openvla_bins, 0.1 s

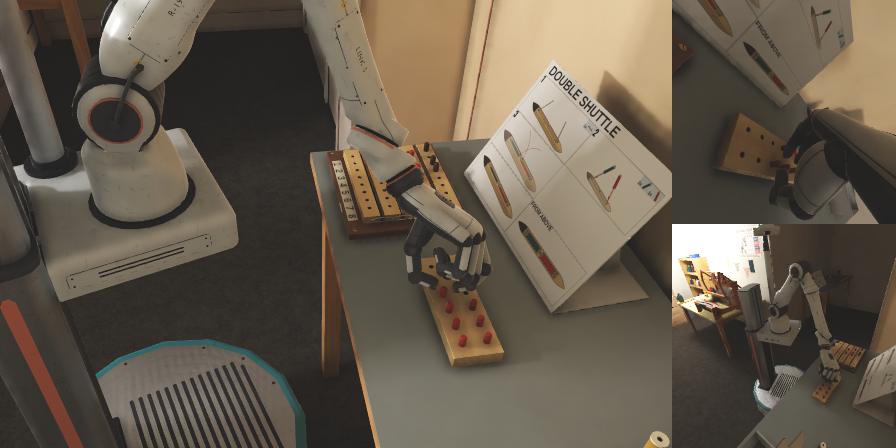R 185 117 1077, -6 97 24, 97 11 -21, 9, tips 25 45 154, 25 89 157, 9 61 105, -14 57 94, -30 55 85. Camera 834, 2 -76 -66

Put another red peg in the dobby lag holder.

128 130 130 128 128 128 18 128 128 128 128 128 128 128 128 128 128 128 128 128 128 128
